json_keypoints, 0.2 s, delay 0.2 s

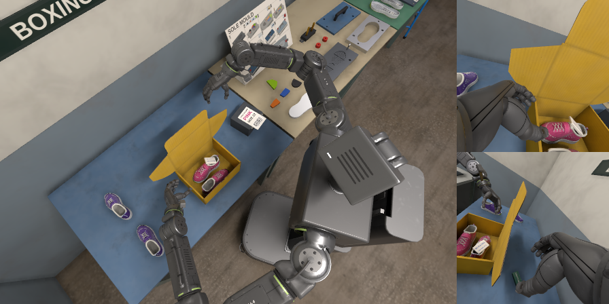R 499 -271 270, -3 21 -98, 79 61 11, 59, tips 13 3 104, 18 76 105, 3 75 105, -10 75 102, -23 74 92. L 520 80 163, -23 -79 -57, -97 20 13, 49, tips 12 -8 105, 18 -70 106, 3 -70 106, -10 -71 103, -23 -72 92. Base. Camera 280 266 1084, 12 -38 -92, -95 -31 1
{"right": {"points": [502.2, -296.8, 387.5, 468.1, -295.2, 265.8, 530.4, -247.2, 274.7], "thumb": [12.5, 3.4, 104.3], "index": [17.6, 75.6, 105.0], "middle": [2.8, 74.6, 104.6], "ring": [-10.3, 75.4, 102.2], "little": [-22.7, 73.8, 92.0]}, "left": {"points": [548.0, 175.0, 231.2, 486.4, 87.2, 167.2, 553.8, 73.6, 158.4], "thumb": [12.4, -8.0, 104.7], "index": [17.8, -70.1, 105.6], "middle": [3.1, -69.9, 105.7], "ring": [-10.4, -71.0, 102.6], "little": [-23.4, -72.0, 92.0]}, "base": [0.0, 0.0, 0.000]}

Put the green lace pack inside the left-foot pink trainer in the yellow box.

{"right": {"points": [583.2, -311.4, 297.4, 542.1, -305.8, 178.1, 611.3, -267.2, 182.4], "thumb": [12.5, 2.9, 104.3], "index": [17.5, 76.1, 105.0], "middle": [2.8, 74.8, 104.6], "ring": [-10.3, 75.5, 102.2], "little": [-23.4, 76.8, 90.8]}, "left": {"points": [548.1, 175.1, 231.1, 486.2, 87.3, 167.2, 554.0, 73.7, 158.3], "thumb": [13.1, -8.2, 104.7], "index": [17.8, -70.7, 105.5], "middle": [3.2, -69.9, 105.7], "ring": [-10.4, -71.1, 102.6], "little": [-22.8, -71.7, 91.9]}}
